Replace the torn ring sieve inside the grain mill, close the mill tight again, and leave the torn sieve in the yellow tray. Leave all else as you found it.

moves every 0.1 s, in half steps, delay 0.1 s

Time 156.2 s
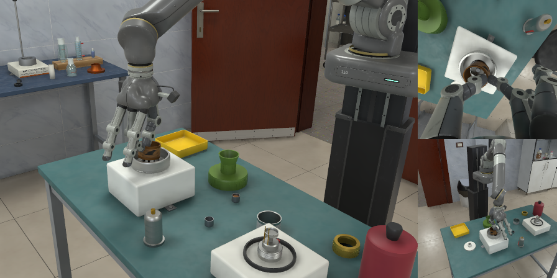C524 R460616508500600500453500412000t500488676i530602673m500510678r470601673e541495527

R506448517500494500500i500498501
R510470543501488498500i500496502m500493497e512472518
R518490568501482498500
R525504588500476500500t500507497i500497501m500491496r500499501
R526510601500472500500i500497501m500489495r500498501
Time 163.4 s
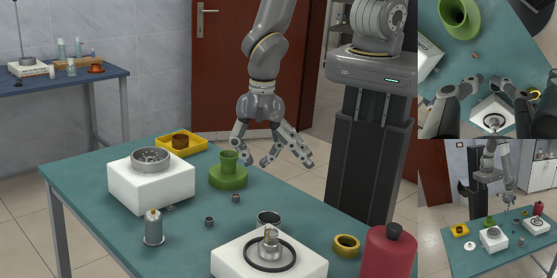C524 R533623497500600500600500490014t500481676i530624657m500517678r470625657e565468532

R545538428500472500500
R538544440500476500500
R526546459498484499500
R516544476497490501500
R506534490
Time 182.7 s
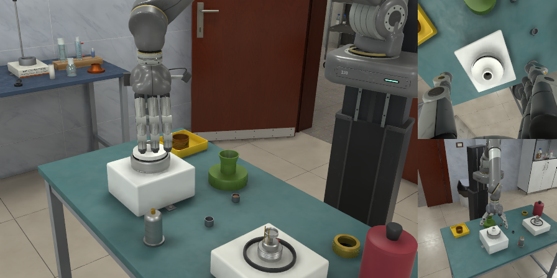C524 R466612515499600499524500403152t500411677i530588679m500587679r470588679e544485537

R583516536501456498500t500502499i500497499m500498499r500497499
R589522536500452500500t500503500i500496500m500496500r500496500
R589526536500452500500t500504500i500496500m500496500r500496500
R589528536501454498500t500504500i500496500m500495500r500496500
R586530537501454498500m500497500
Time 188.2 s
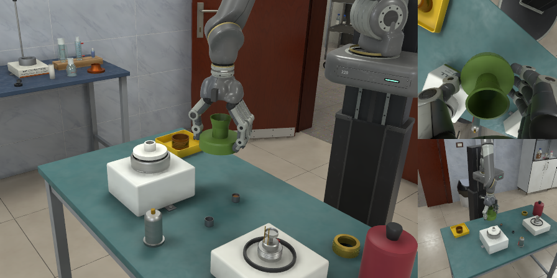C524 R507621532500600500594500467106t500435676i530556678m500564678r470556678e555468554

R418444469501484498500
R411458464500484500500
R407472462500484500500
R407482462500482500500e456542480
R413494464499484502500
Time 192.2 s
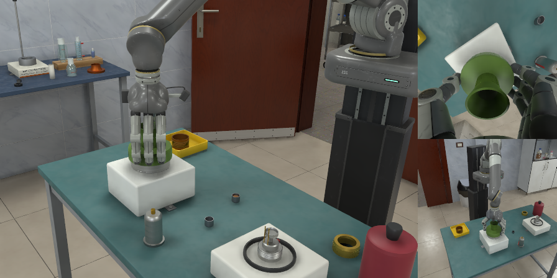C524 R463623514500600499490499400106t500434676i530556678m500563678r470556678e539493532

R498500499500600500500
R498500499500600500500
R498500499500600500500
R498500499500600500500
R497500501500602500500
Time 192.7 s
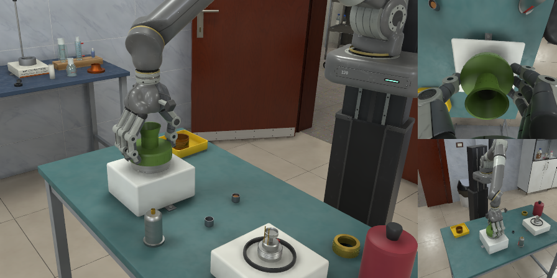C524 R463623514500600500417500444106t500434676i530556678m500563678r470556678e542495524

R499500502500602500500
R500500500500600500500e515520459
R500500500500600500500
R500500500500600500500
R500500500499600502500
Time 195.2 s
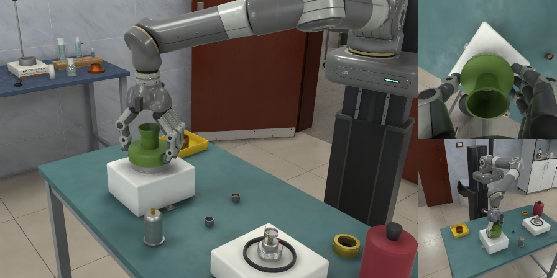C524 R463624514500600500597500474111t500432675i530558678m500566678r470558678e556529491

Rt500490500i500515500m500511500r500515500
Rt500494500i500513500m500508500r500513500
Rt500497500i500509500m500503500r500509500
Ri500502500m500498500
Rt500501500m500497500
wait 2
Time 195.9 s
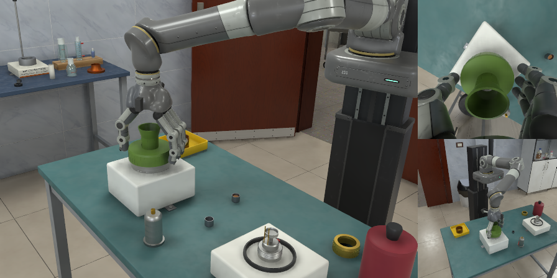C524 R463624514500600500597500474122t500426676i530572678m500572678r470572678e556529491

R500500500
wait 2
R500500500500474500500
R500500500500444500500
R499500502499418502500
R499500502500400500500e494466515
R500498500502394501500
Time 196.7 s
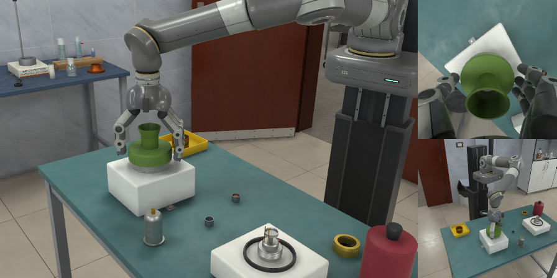C524 R463624514500600500599500513122t500426676i530572678m500572678r470572678e555524493

R501498498500392500500
R500500500500392500500
R499500502500392500500
R500500500500392500500
R500498500500392500500e489468526
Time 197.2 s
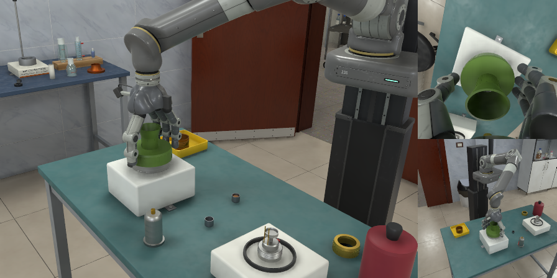C524 R463624514500600500528500596122t500426676i530572678m500572678r470572678e551511501

R502498501500392500500
R500500500500390500500
R500500500500388500500
R500498500500388500500
R500498500500388500500
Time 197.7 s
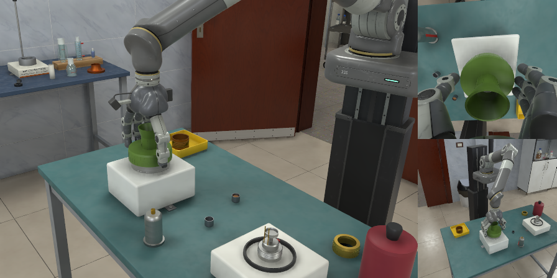C524 R463624514500600500429500570122t500426676i530572678m500572678r470572678e547503510

R500498500500388500500
R499500502500388500500
R501500503500388500500e486482535
R500498500500388500500
R500500500500388500500
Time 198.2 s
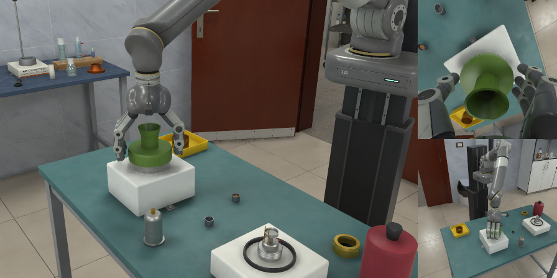C524 R463624514500600500402500479122t500426676i530572678m500572678r470572678e544497519

R499500502500388500500
R499500502500388500500
R500500500500386500500
R500498500502386501500
R500498500500388500500
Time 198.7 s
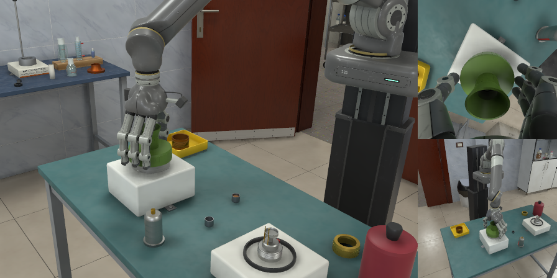C524 R463624514500600500486500401122t500426676i530572678m500572678r470572678e538494533

R500500500500390500500
R500502500500388500500e489500532
R500500500500388500500
R500500500500394500500
R500500500500404500500
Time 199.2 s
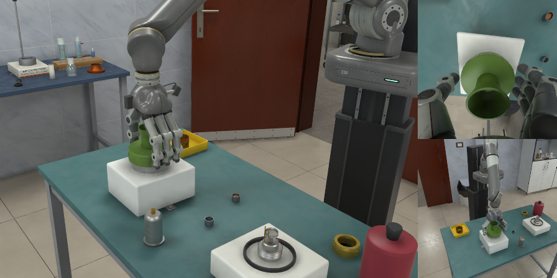C524 R463624514500600500575500434122t500426676i530572678m500572678r470572678e536493541

R500500500500422500500
R500500500500442500500m500498501
R502500501500466500500t500509501i500491500m500490501r500492500
R502500501500488500500t500512500i500488500m500487500r500489500
R500500500t500511500i500489500r500489500
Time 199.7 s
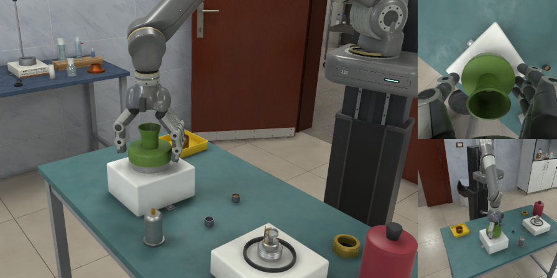C524 R463624514500600500600500494118t500427676i530570678m500569678r470571678e533494547

Rt500507500i500488500m500503500r500489500
Rt500494500i500489500r500489500
Rt500501501i500499500m500494501r500499500
Rt500514501i500494500m500487500r500494500
Rt500528500i500488500m500481500r500488500
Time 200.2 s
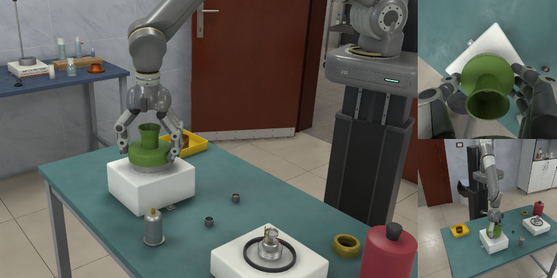C524 R463624514500600500600500495110t500432676i530558678m500565678r470558678e533494547

Rt500529499i500485500m500482500r500486500
Rt500531498i500481499m500477500r500481499
Rt500531497
Rm500477499
hold
R498498499500512500500
R498498499500530500500
R498498499500554500500
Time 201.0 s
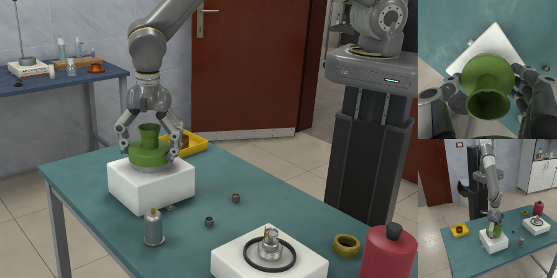C524 R463624514500600500600500491106t500436676i530557678m500564678r470557678e533494547

R498498499500576500500
R498498499500592500500
R498498499500602500500
R498498499500606500500e514500460
R498498499500606500500
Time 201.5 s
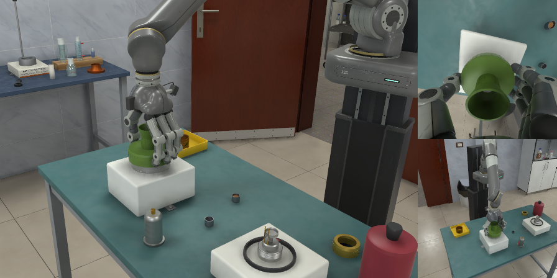C524 R463624514500600500560500420106t500436676i530557678m500564678r470557678e536494538

R498498499499606502500
R497498501499608502500
R497498501498608499500
R497498501498606499500
R497498501500606500500e516510457
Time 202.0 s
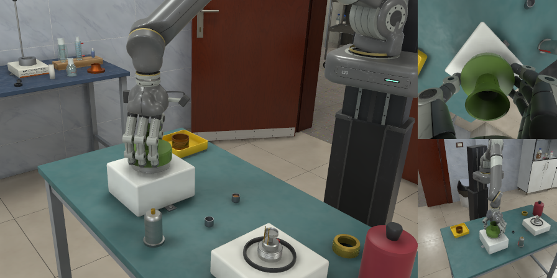C524 R463625514500600500472500404106t500435676i530556678m500564678r470557678e539494530

R497498501499606502500
R497500501499606502500
R497498501500608500500
R497498501499606502500
R497500501499606502500
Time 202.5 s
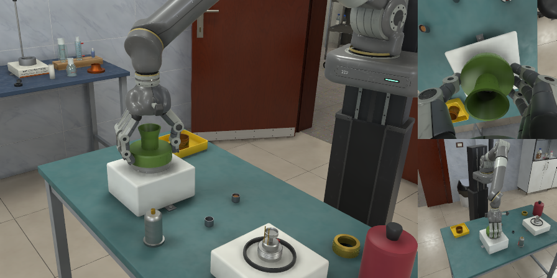C524 R463625514501600500401500485106t500434676i530555678m500563678r470556678e544499517

R499498502500606500500i500484499m500480500r500485499
R499498502500604500500
R499500502501604503500e519526458
R500500500502604501500
R500498500500606500500
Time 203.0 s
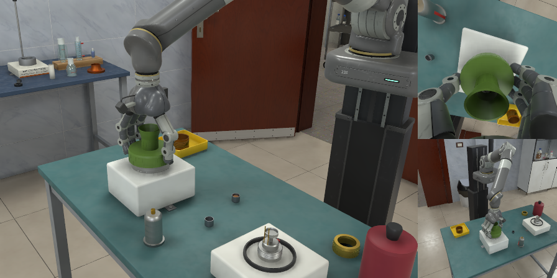C524 R463625514500600500428500569106t500434676i530555678m500563678r470556678e547504509

R500500500500606500500
R498500499500604500500
R498500499500604500500
R498500499500606500500
R498500499500606500500e515542467
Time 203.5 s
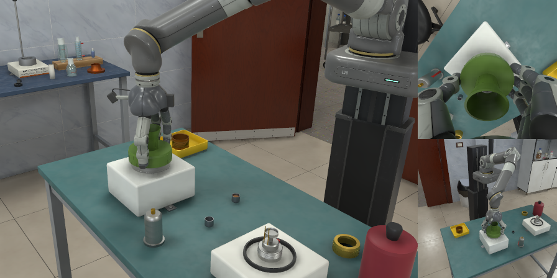C524 R463625514500600499522500597106t500434676i530556678m500563678r470556678e551513501

R498500499500606500500
R498500499500604500500
R498500499500598500500
R498500499500588500500
R498498499500572500500
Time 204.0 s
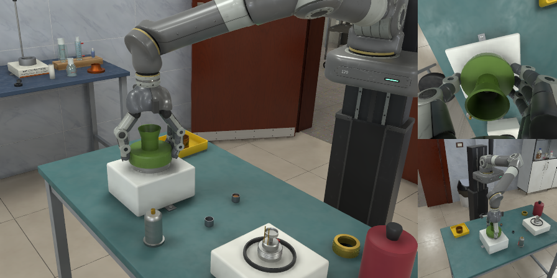C524 R463625514500600500597500525106t500435676i530556678m500564678r470557678e554525493

R498498499500560500500
R498498499500550500500
R498498499500540500500
R498498499500536500500e502520494
R498498499500536500500
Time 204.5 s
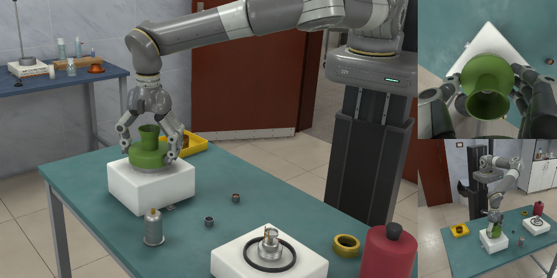C524 R463625514500600500597500478106t500435676i530556678m500564678r470557678e555529491

R498498499500536500500
R498498499498536499500
R498498499500532500500
R500500500500490500500
R500500500500480500500
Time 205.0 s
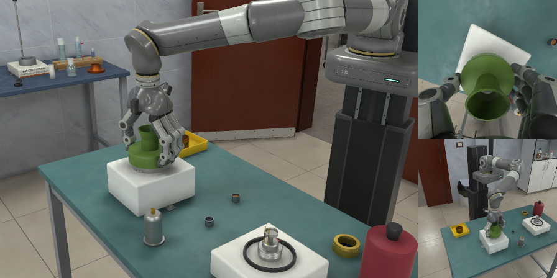C524 R463625514500600500587500451106t500435676i530556678m500564678r470557678e556533490

hold
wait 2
Rt500516501i500491500m500489501r500492500
Rt500499500i500499500m500499500r500499500
Rt500498500i500501500m500501500r500501500
Rt500498500i500503500m500503500r500503500
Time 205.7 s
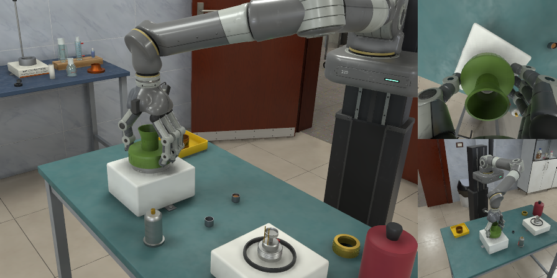C524 R463625514500600500590500457108t500433676i530557678m500565678r470557678e556532490

Rt500497500i500504500m500504500r500504500
Rt500494500i500510500m500508500r500510500
Rt500487500i500518500m500514500r500519500
Ri500516500
Rm500505500
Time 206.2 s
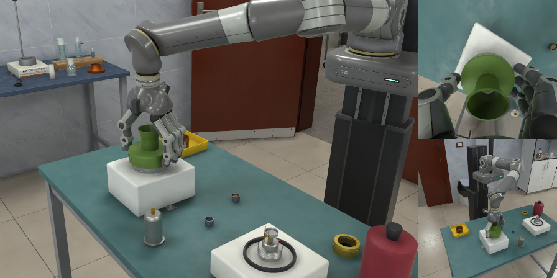C524 R463625514500600500591500459129t500424676i530572679m500577678r470572679e556532490

Rt500497500m500499500
hold
hold
hold
hold
R500496500500496500500
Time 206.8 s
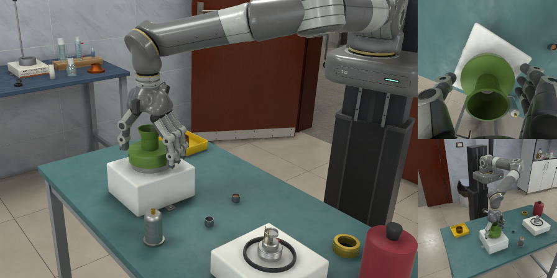C524 R463625514500600500591500459136t500419676i530578678m500578678r470578678e556532490

R500488500498488499500
R500476500498476499500
R499462502500464500500
R501452503500450500500
R502442501500440500500
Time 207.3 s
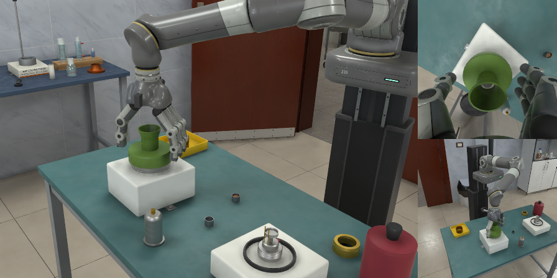C524 R463620514500600500597500476136t500419676i530578678m500578678r470578678e556527491

R504436502500436500500
R506434502501434498500
R511434505501432498500e512438518
R517432507500434500500
R530436510500440500500
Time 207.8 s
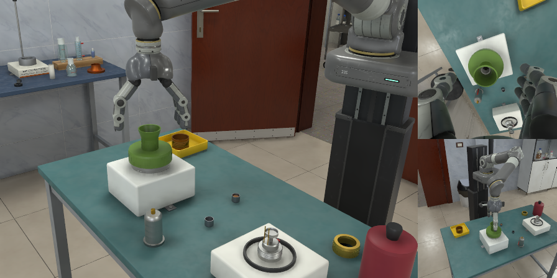C524 R465603515500600500593500538136t500419676i530578678m500578678r470578678e558509495

R544442514501452498500
R549456518501468498500
R547470517500482500500
R538482513
R527488509501498498500
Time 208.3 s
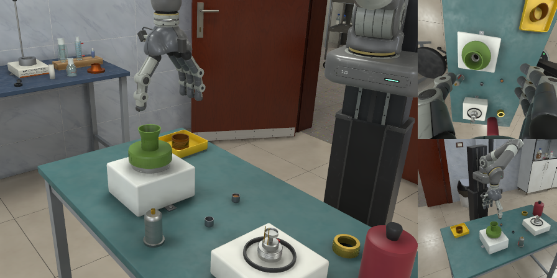C524 R477589519499600499570501571136t500419676i530578678m500578678r470578678e570490499

R513496505
R506498502
R502500501
hold
hold
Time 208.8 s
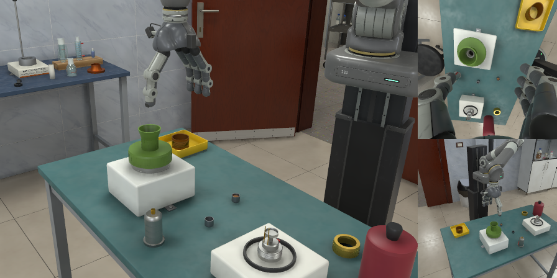C524 R480588520500600500570500572136t500419676i530578678m500578678r470578678e571489499

hold
hold
hold
hold
hold
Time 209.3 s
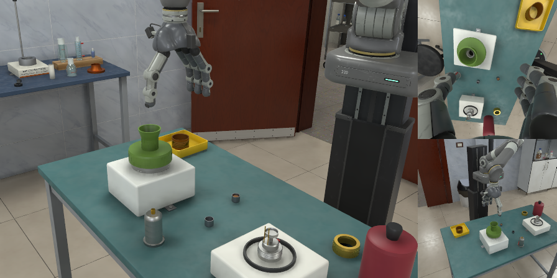C524 R480588520500600500570500572136t500419676i530578678m500578678r470578678e571489499

done
